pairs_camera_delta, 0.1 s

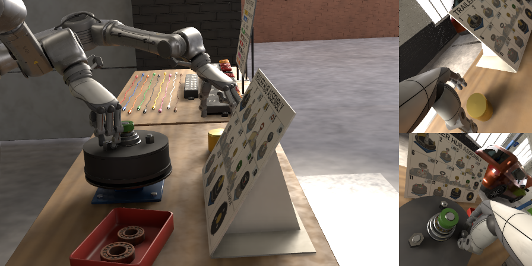R -207 19 1124, 4 95 30, 74 17 -65, 12, tips 15 31 134, 17 70 135, 7 49 68, -11 46 60. L 56 -51 1430, 4 95 30, -87 -12 48, 88, tips 10 1 134, 26 -103 135, 7 -103 136, -11 -43 71. Base. Camera 487, -4 -95 -30

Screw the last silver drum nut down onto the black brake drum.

R: position x=-1 y=+0 z=+0 rotation rx=-0.6 ry=-28.1 rz=-8.8 grip=+4 thumb thumb_x=-1 thumb_y=-3 thumb_z=+0 index index_x=-1 index_y=+1 index_z=+0 middle middle_x=+0 middle_y=-2 middle_z=+7 ring ring_x=+0 ring_y=-1 ring_z=+6 | L: grip=+1 thumb thumb_x=+0 thumb_y=+0 thumb_z=+0 index index_x=+0 index_y=+0 index_z=+0 middle middle_x=+0 middle_y=+0 middle_z=+0 ring ring_x=+0 ring_y=+0 ring_z=+0 | base forward=+0 left=+0 turn_left=+0.0
